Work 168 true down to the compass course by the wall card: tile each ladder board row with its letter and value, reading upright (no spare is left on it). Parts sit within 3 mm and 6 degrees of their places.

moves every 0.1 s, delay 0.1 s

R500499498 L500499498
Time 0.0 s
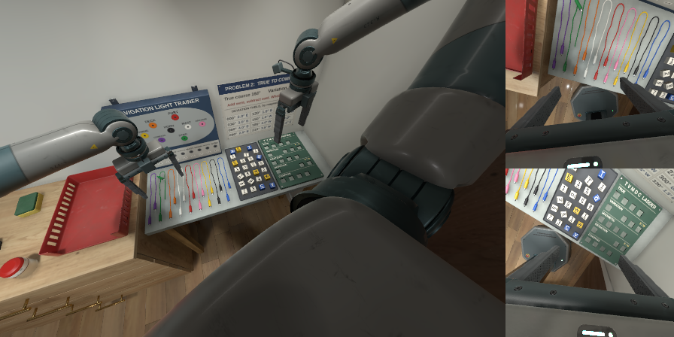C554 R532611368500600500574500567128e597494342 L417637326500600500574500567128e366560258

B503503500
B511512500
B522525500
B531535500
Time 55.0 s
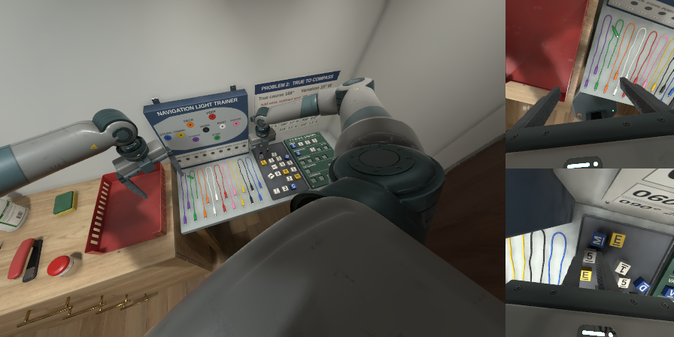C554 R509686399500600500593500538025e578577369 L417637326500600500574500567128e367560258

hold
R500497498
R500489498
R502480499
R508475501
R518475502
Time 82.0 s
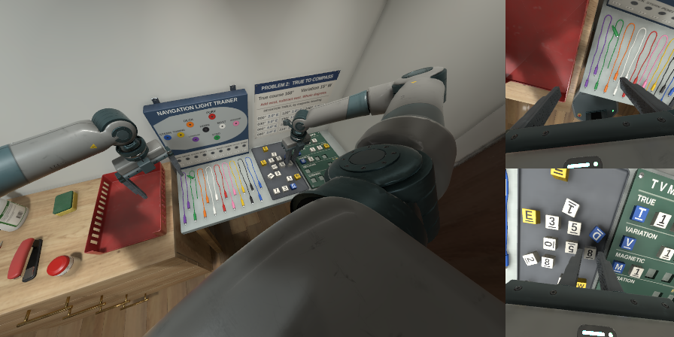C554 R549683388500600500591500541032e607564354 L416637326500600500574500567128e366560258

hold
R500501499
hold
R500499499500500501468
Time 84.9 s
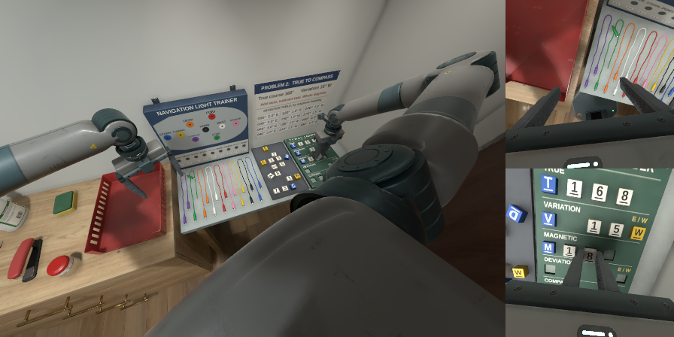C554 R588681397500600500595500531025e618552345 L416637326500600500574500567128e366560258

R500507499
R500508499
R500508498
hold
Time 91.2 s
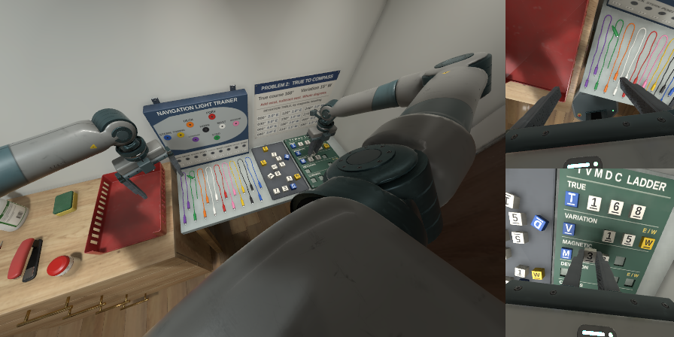C554 R584677399499600499594501533025e618551345 L416637326500600500574500567128e366560258

R552503505501502499500
R536506503
R519509501
R508510500
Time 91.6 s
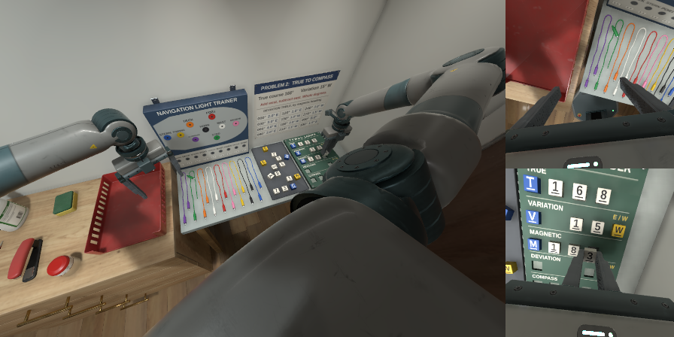C554 R599679400500600500595500531025e619550344 L416637326500600500574500567128e366560258

hold
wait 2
R500499498
hold
hold
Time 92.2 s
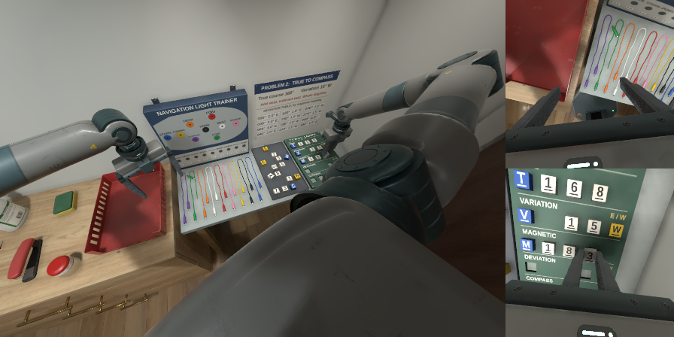C554 R599681401500600500595500531025e619551344 L416637326500600500574500567128e366560258

R500501498500501500500
R500503498
R500505498
R500506499
R500507499
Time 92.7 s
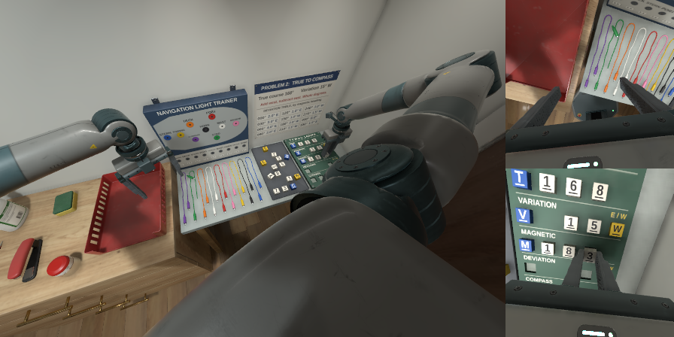C554 R599682400500600500595500530025e618552345 L416637326500600500574500567128e366560258

R500507499
R500505498
hold
hold
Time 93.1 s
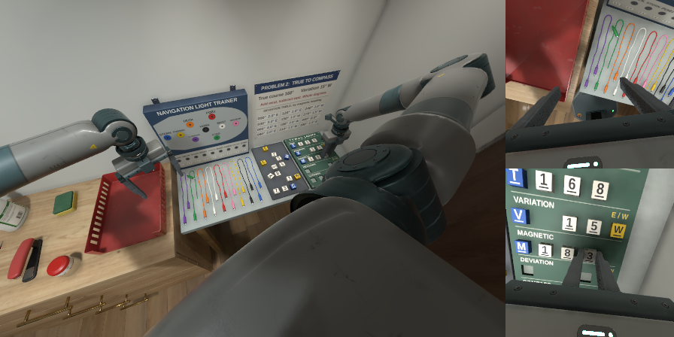C554 R599685400500600500595500531025e617553346 L416637326500600500574500567128e366560257

R500500499
hold
R500500499500500500510
R500500499500500500508
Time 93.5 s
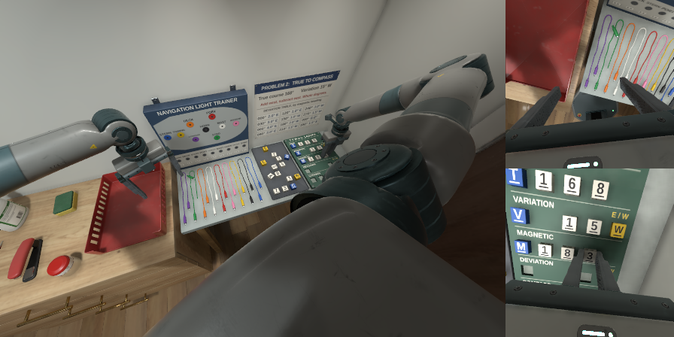C554 R600685401500600500595500531035e617554346 L416637326500600500574500567128e366560258

hold
hold
R499494498
R500486498
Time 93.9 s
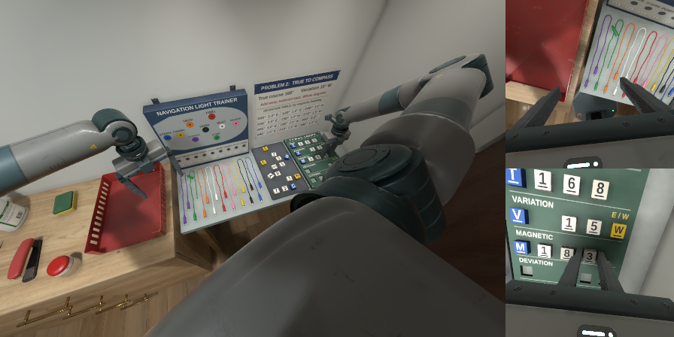C554 R599685400500600500595500531033e617554346 L416637326500600500574500567128e366560257

R496481499500498500500
R489481499500494500500
R475485498500485500500
R457489498500475500500
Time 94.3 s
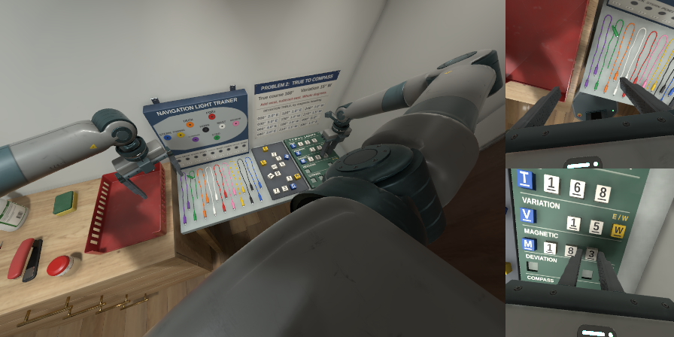C554 R596679400500600500593500537033e619551344 L416637326500600500574500567128e366560258

R442493497500466500500
R432496497500460500500
R429498497500458500500
R428499497500458501500
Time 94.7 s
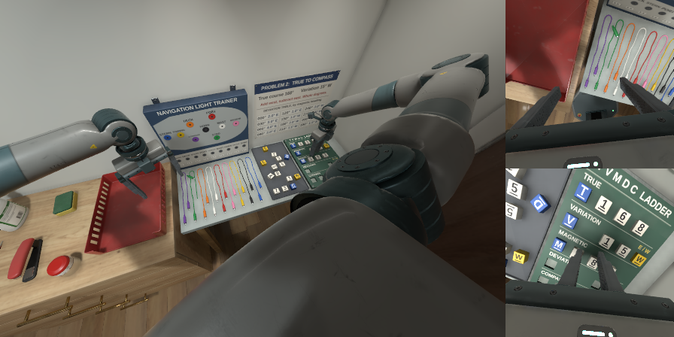C554 R576678400500600500570500572033e615555348 L416637326500600500574500567128e366560258

R430499497500458501500
R431499497500459501500e473524522
R440499497500464500500e473520521
R454500498501473500500
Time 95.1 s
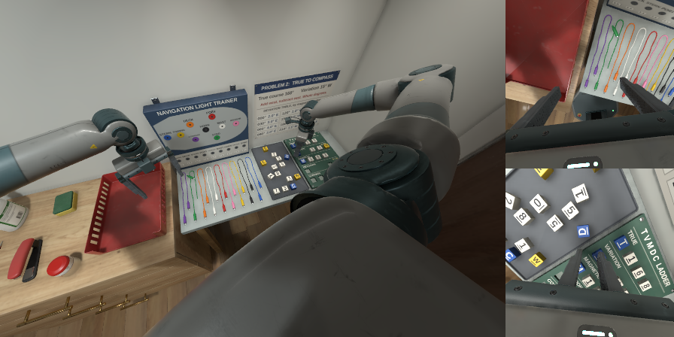C554 R553678399500600499529501596033e608563354 L416637326500600500574500567128e366560258

R472500498501483500500
R487500498
hold
R499499498
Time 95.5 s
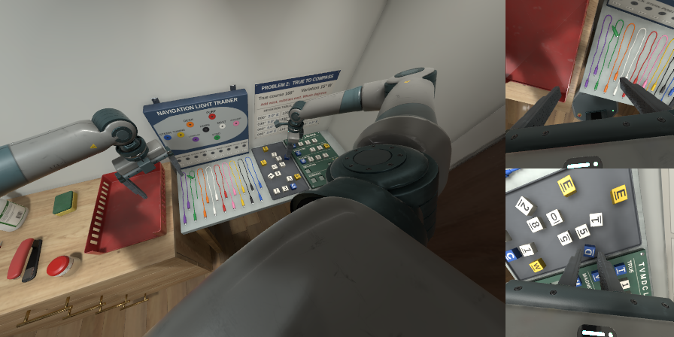C554 R546678399500600500514500599033e605565357 L417637326500600500574500567128e366560257

hold
hold
R500507499
R500514498
R500519498
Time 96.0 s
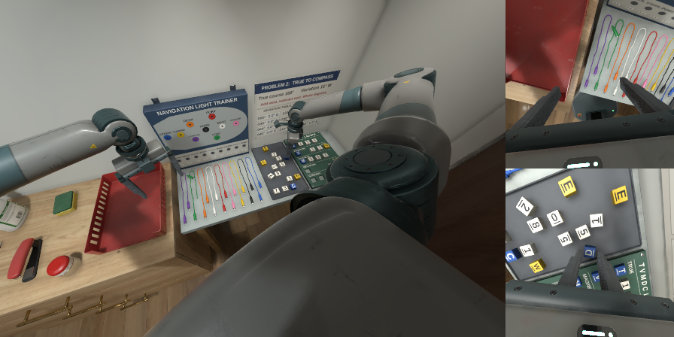C554 R546679399500600500515500599033e604565357 L417637326500600500574500567128e366560258

R500517498
R500511499
R500505499500500500467
R500501499
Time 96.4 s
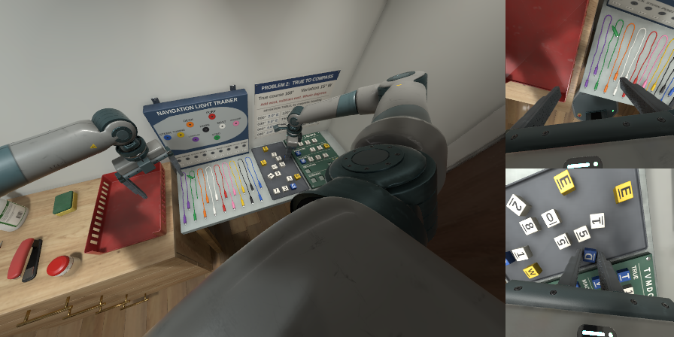C554 R546685399500600500515500599033e602568358 L417637326500600500574500567128e366560257

hold
hold
R500498499
R500490499
R500480498500501500500
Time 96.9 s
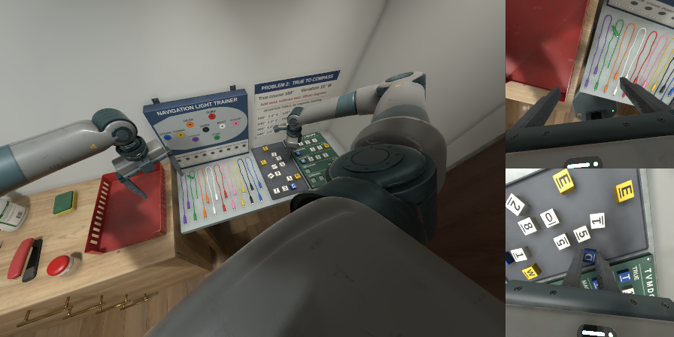C554 R546685399500600500515500599025e602568358 L416637326500600500574500567128e366560258

R502474497500505500500
R504475494500512500500
R509481490500526500500
R513488487500538500500
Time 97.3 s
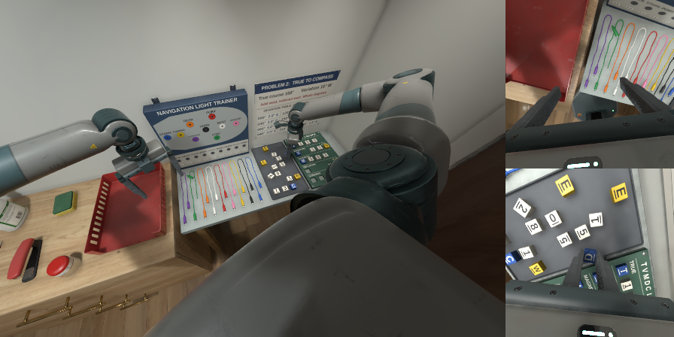C554 R547678398500600500523500597025e606564356 L417637326500600500574500567128e366560258

R516493484500548500500
R517497483500552500500
R517498482499554500500
R518498482499554500500
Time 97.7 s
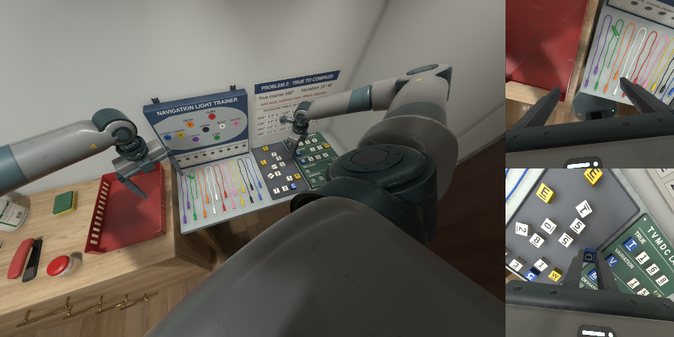C554 R552676393500600500570500572025e610560352 L416637326500600500574500567128e366560258

R518499482499554500500
R518499482500554500500
R518499482500554500500
R518498482500554500500
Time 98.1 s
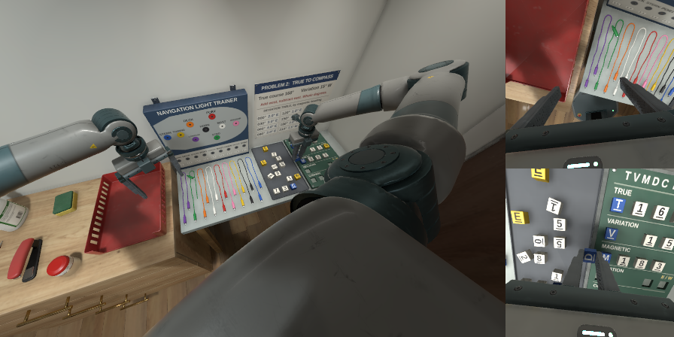C554 R558676388500600500598500517025e614556349 L416637326500600500574500567128e366560258

R518498482499554500500
R518499482500555500500
R517499482500555500500
R518499482500554500500
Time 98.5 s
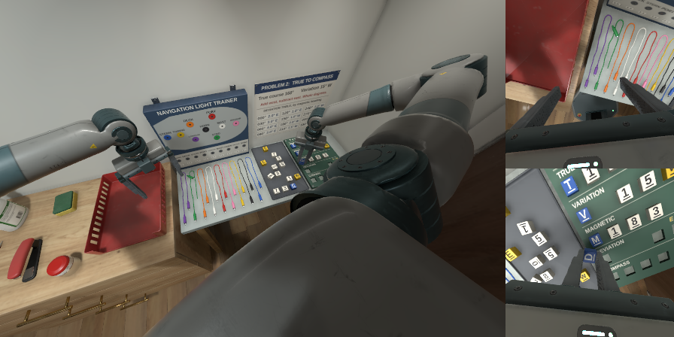C554 R564676382500600500590500456025e618552345 L416637326500600500574500567128e366560258

R517499483500553500500e509493490 Le502501502
R517501483500550500500
R513504486500541500500
R509507490500529500500
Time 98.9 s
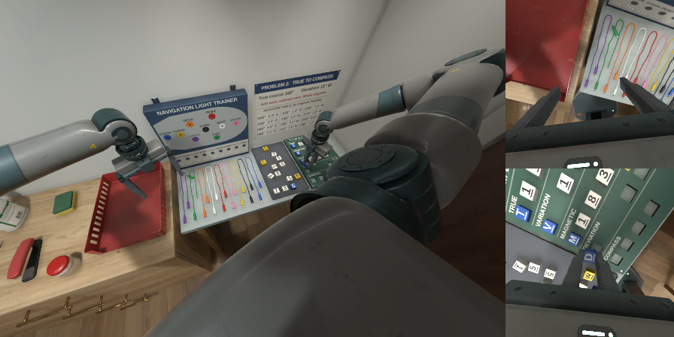C554 R569676377500600500549500413025e621549342 L416636326500600500574500567128e366559258

R505509494500516500500
R502510497
hold
hold
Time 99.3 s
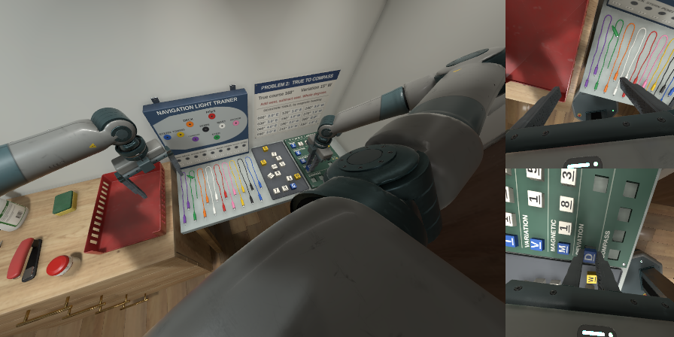C554 R571679376500600500531500405025e620550343 L416636326500600500574500567128e366559258

hold
R500499498
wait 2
R500501499500501500500
R500504499
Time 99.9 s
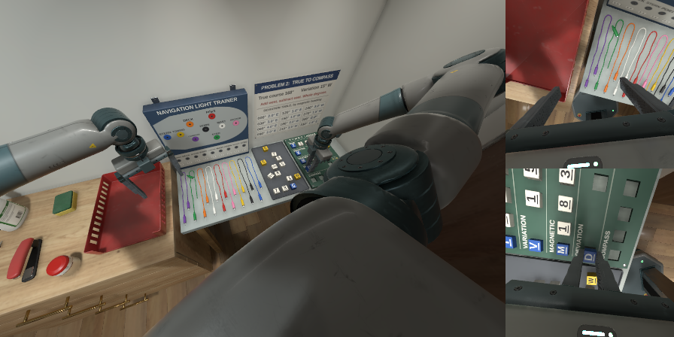C554 R571680375500600500531500405025e620550343 L416636326500600500574500567128e366559258

R501506499
R500507499
R500508499
R500508499
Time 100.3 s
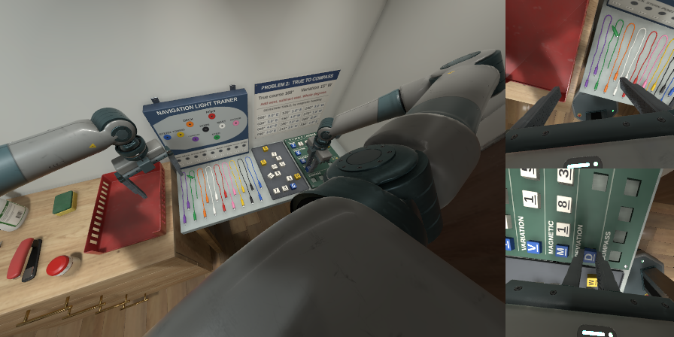C554 R571682376500600500530500405025e619552344 L416636326500600500574500567128e366559258

hold
R500502498
hold
hold
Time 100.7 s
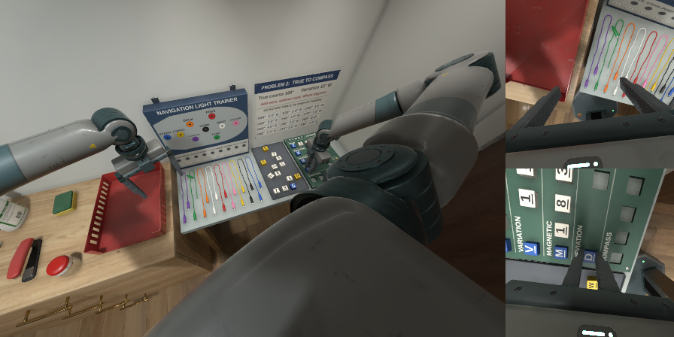C554 R571684376500600500530500405025e619552345 L416636326500600500574500567128e366559258

R500500499500500500510
R500500499500500500508
hold
hold
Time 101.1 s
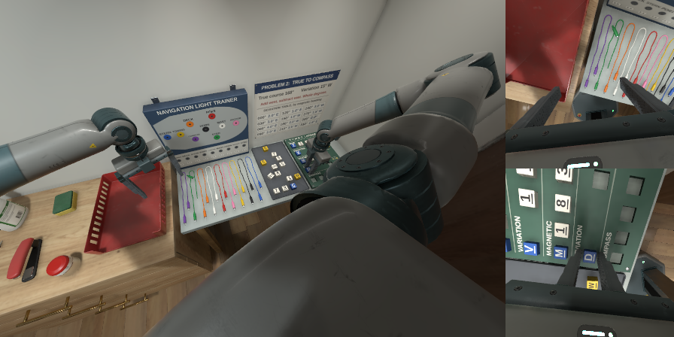C554 R571684376500600500530500405033e618553345 L416636326500600500574500567128e366559258

R500497498
R500491498
R498484498
R493481498500498500500
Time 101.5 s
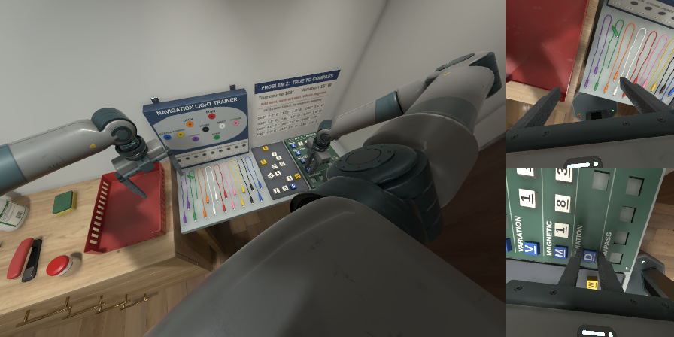C554 R571682376500600500530500405033e619551344 L416636326500600500574500567128e366559258

R484482496500495500500
R468487493500490500500
R452492490500486500500
R441496488500483500500
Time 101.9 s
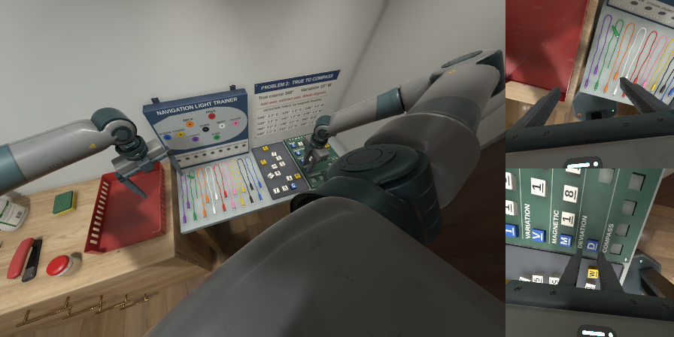C554 R563678374500600500539500408033e618552345 L416636326500600500574500567128e366559258

R436497488500481500500
R434498487500480500500
R433499486500480500500e465531528
R435499487500480500500e461530528
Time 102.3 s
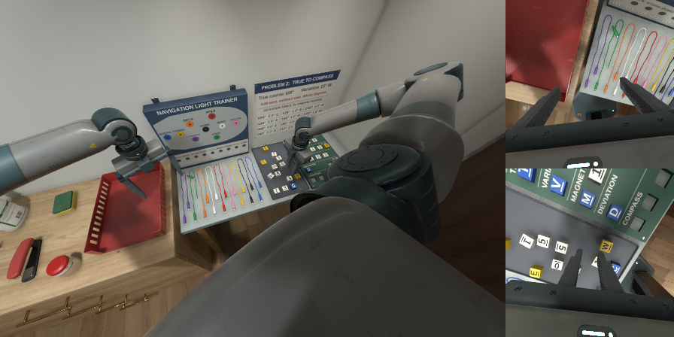C554 R541678370500600500558500419033e610562353 L416636326500600500574500567128e366559258

R438499488501482500500e459528527
R451500490500485500500
R465502492500490500500
R481501495500494500500
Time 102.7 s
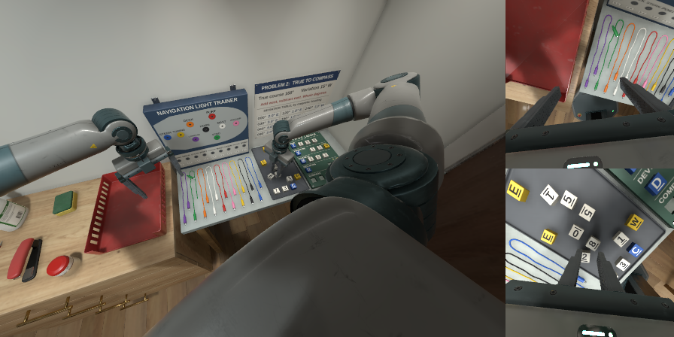C554 R524678367500600500572500431033e598570360 L417637326500600500574500567128e367559258

hold
hold
hold
hold
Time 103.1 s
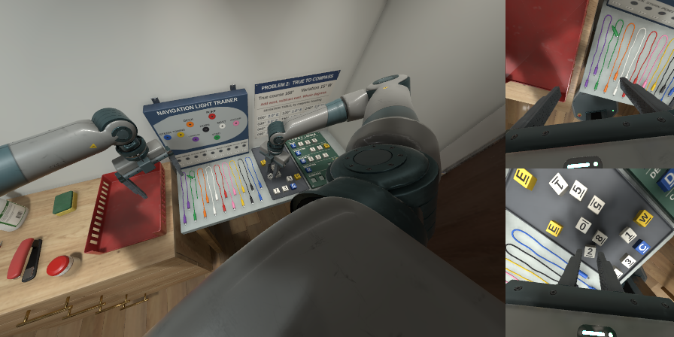C554 R521678366500600500574500433033e596571361 L417636326500600500574500567128e366559258

R500507499
R501514499500501500500
R501519499
R501517499
R500511499
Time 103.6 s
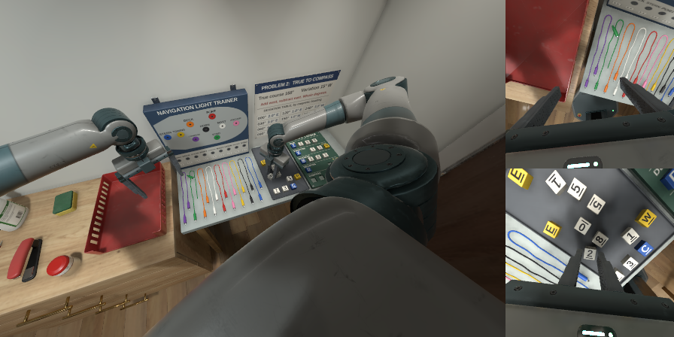C554 R522683366500600499573499432033e595574361 L417636326500600500574500567128e366559258

R500505499501500501467
R500501498
hold
hold
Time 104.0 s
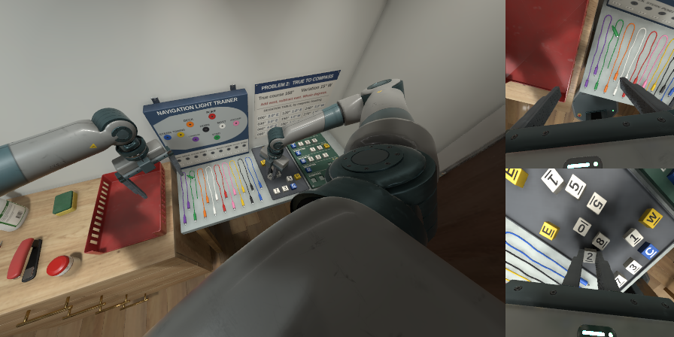C554 R522685367500600500573500432025e595574361 L417636326500600500574500567128e366559258

R500498499
R500489499
R501480499
R507474501500497500500
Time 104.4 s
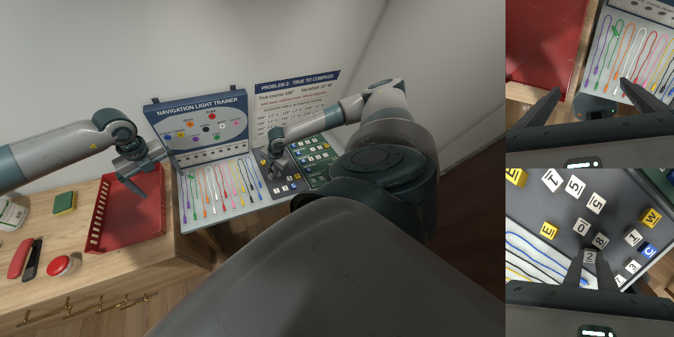C554 R522683367499600500573501432025e596573361 L417636326500600500574500567128e366559258

R518476502500493499500
R537482507500487499500
R554488511500481500500
R567493515500476500500
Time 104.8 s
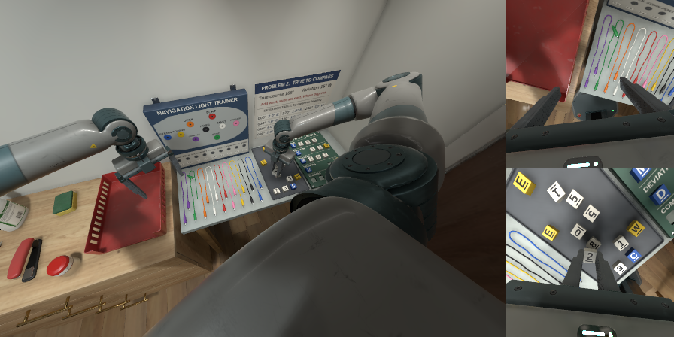C554 R532677369500600500581500442025e604566357 L417636326500600500574500567128e367559258

R574497516500473500500
R576498516500472499500
R576499516500472499500
R576499516500472499500
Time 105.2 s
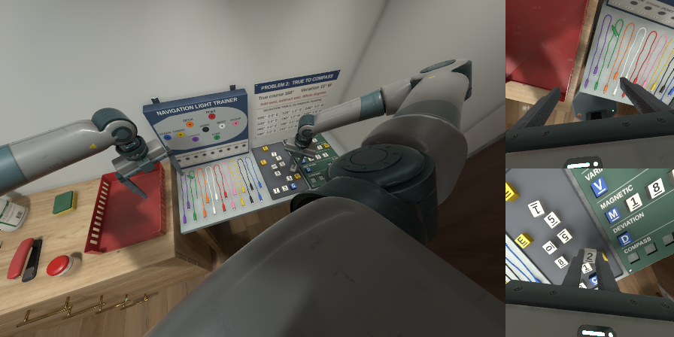C554 R556676375500600500595500470025e616555347 L416636326500600500574500567128e366559258

R576499517501472500500
R576498517501472500500
R576498517501472500500e515482481
R575499516500472499500e512488484
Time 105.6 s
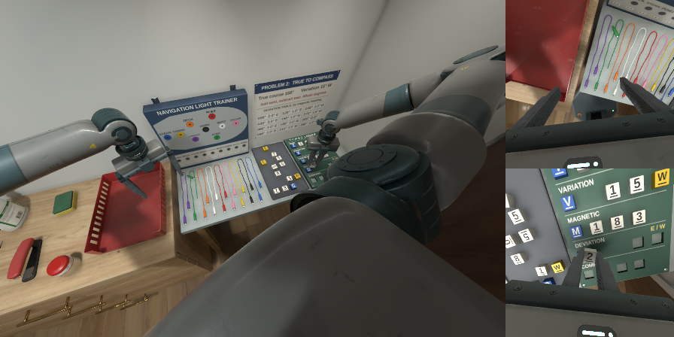C554 R582676381500600500600500502025e623546339 L416636326500600500574500567128e366560258

R570500516500474499500
R556503512501479499500
R540506508501485499500
R522509504501491499500
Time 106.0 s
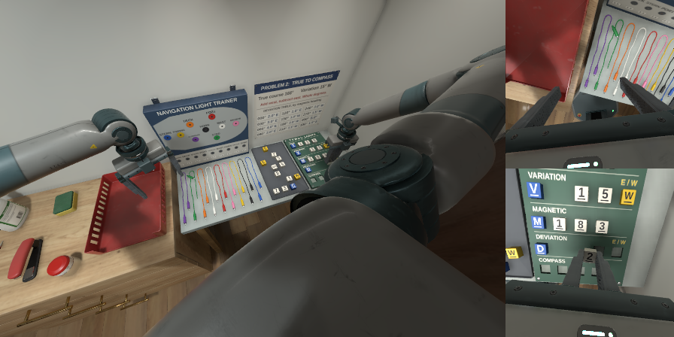C554 R602678385500600500596500527025e625544336 L416637326500600500574500567128e366560258

R510509501
R502507499
R500503498500500500500
hold
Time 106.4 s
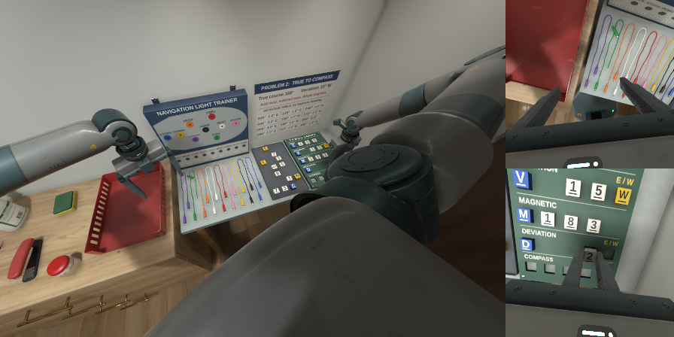C554 R604681386501600500595499530025e624545337 L416637326500600500574500567128e366560258

hold
hold
R499501500
R498503500500499500500
R498506500
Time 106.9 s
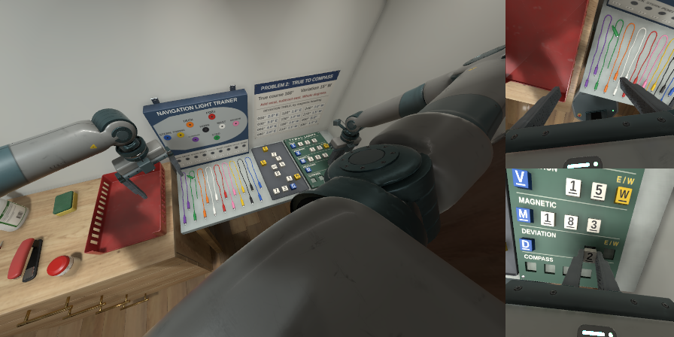C554 R604681386500600500595500530025e624546338 L416637326500600500574500567128e366560258

R499507500
R500508499
R501508499
hold
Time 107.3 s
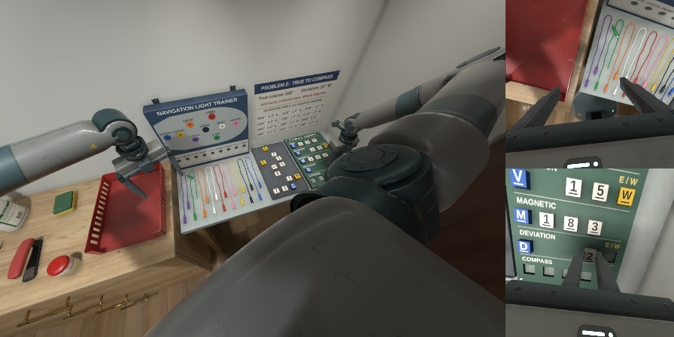C554 R604684386500600500595500531025e623548339 L416637326500600500574500567128e366560258

hold
hold
R500500498500500500510
R500500498500500500508
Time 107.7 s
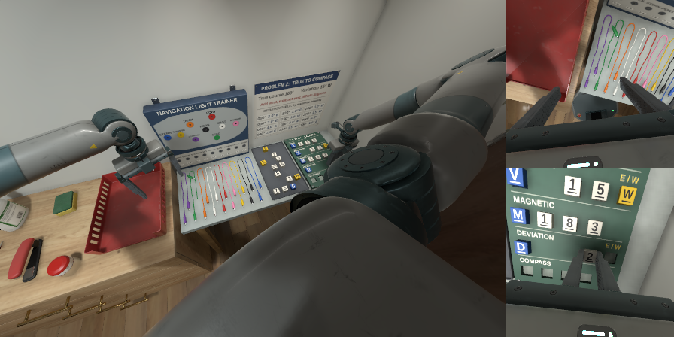C554 R604685387500600500595500531025e623548340 L416637326500600500574500567128e366560258

hold
hold
R500497499
R500490499
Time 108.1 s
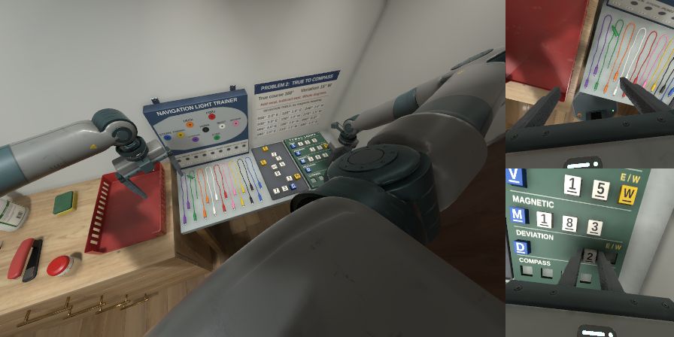C554 R604685386500600500595500531033e622548340 L416637326500600500574500567128e366560258

R499483498
R493480496
R484482492500499500500
R468487486500498500500
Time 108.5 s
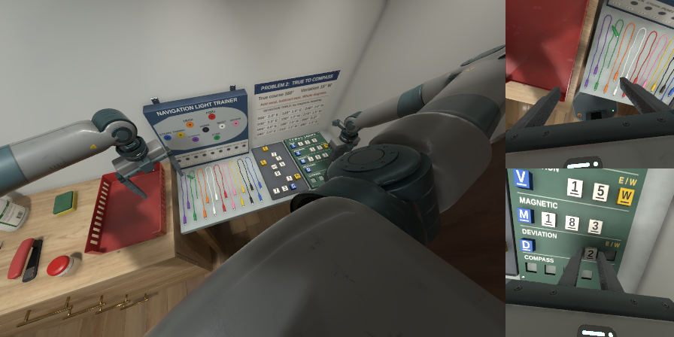C554 R602680386500600500595500531033e624545337 L416637326500600500574500567128e366560258

R454491480500497500500
R442495475500497501500
R437497473500496501500
R436498471500496501500
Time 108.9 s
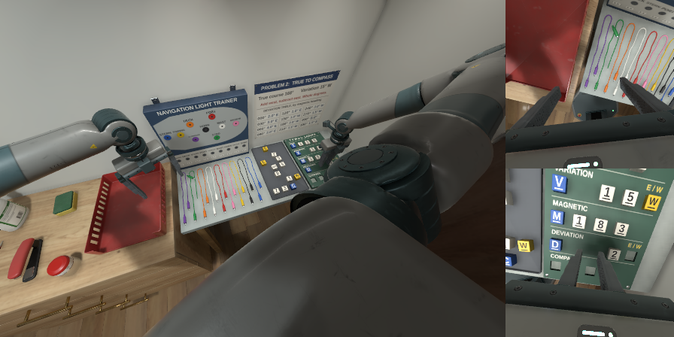C554 R585678379500600500594500535033e623545338 L416637326500600500574500567128e366560258

R436498472500496500500
R437499472500497500500
R440500474500497500500
R452501479500497501500
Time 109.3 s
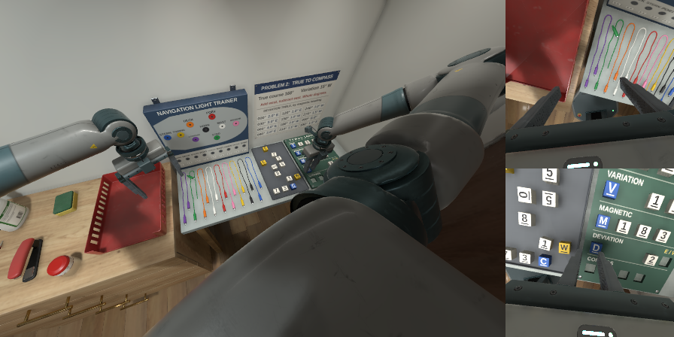C554 R564678370500600500592500538033e619551344 L416637326500600500574500567128e366560258

R466501485
R482501491
hold
R498499497
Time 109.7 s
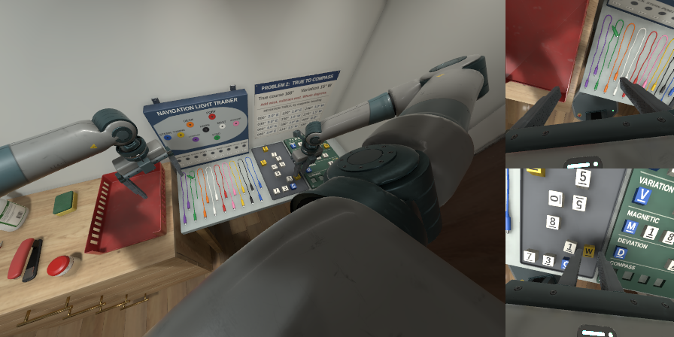C554 R556679366500600500592500540033e617555346 L416637326500600500574500567128e366560258

hold
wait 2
R500507499
R500515500
R500519499500500499500
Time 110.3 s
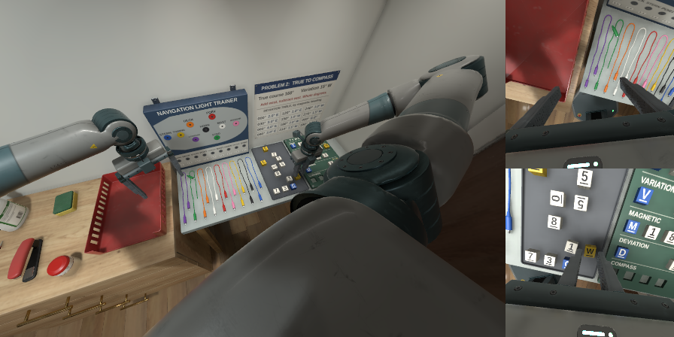C554 R555680366499600500592501540033e616556347 L416637326500600500574500567128e366560258

R500518499
R500511499
R500506499
R500501499
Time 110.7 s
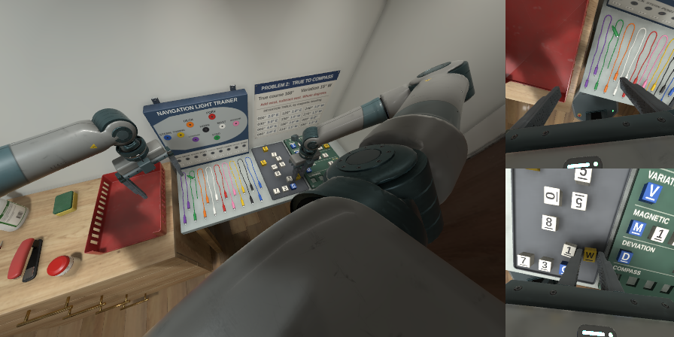C554 R555685366500600500592500540033e614559349 L416637326500600500574500567128e366560258

hold
hold
R500499499500500500467
hold
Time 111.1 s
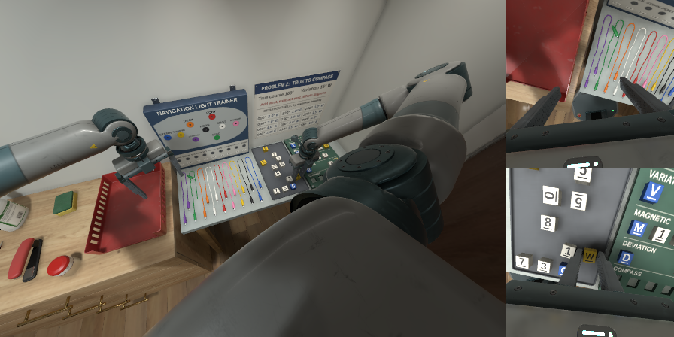C554 R555686366500600500592500540025e614559349 L416637326500600500574500567128e366560258

hold
hold
R500493499
R500484499
R503477500
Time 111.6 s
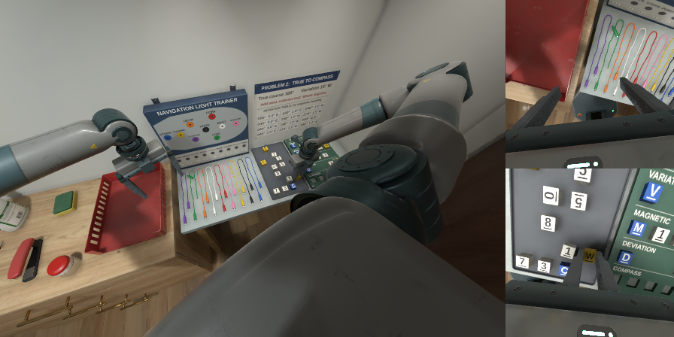C554 R556684366500600500592500540025e615558348 L416637326500600500574500567128e366560258

R509475502
R523478507500501500500
R539484514500502500500e518479482
R553491520500503500500e518480480
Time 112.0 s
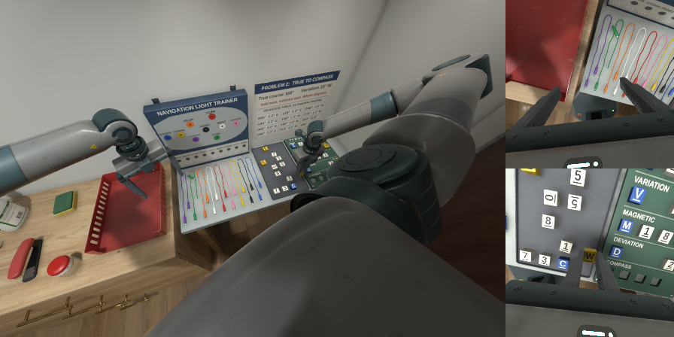C554 R562677369500600500592500539025e619551344 L417637326500600500574500567128e366560258

R561496523500503500500
R564498524501503500500
R565498524501503500500
R565498524501503499500
